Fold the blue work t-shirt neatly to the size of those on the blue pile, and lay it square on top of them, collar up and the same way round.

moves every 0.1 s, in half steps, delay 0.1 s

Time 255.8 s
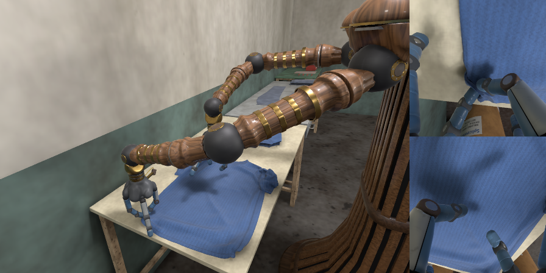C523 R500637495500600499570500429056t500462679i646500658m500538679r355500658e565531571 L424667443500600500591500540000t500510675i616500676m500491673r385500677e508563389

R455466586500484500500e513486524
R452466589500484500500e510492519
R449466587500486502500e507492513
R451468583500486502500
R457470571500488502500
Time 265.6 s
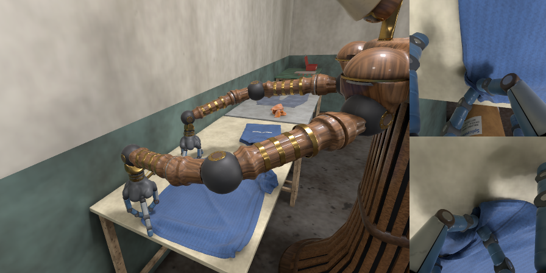C523 R468670554500600500590500456000t500489675i629500671m500509674r370500671e568571574 L424667443500600500591500540000t500510675i616500676m500491673r385500677e505580379

hold
R504498499
R504494499 L502494502500502500500
R504488501m500474480 L504490501500506500500
R504482501 L504488499500510500500
R506476499 L506486499500512500500
R509472496e498484498 L506484501500514500500
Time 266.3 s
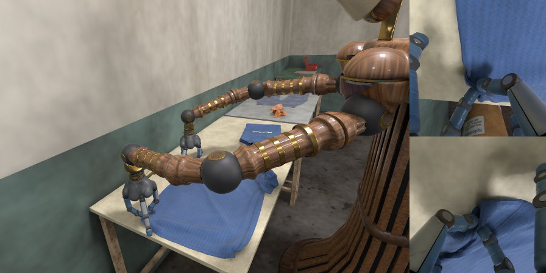C523 R468667554500600500590500456000t500489675i628500671m500509674r371500671e568569576 L424666443500600500594500535000t500510675i616500677m500491673r385500677e505579378

R511470496 L508482500500516502500
R511468496 L510480498500518500500
R515468495 L509480496500520500500
R517468495 L512482498500522500500e498488500
R521468492 L515480495500524500500
